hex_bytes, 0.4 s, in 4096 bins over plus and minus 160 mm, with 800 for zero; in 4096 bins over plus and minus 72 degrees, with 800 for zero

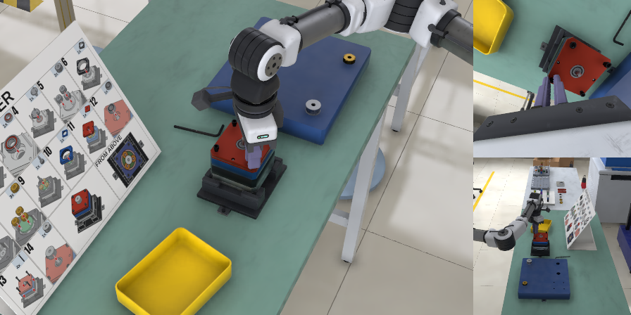R 33 907 840, 0 100 -1, -22 1 97, 8. Camera 1024, 0 73 68, 100 -1 0

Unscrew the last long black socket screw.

8007FF8007FD803657D0B
